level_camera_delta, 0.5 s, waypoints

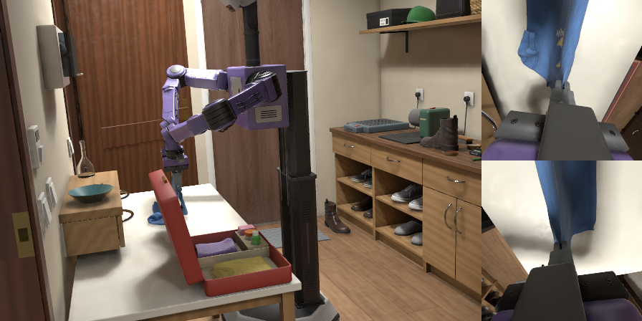R -323 483 2184, 0 100 0, -98 0 -19, 3. L -278 483 1938, 1 100 0, 98 -1 18, 4. Base. Camera 619, -1 20 98, 100 7 0

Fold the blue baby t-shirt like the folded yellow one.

R478482496500501500499 L476482496500499501497 B499500500
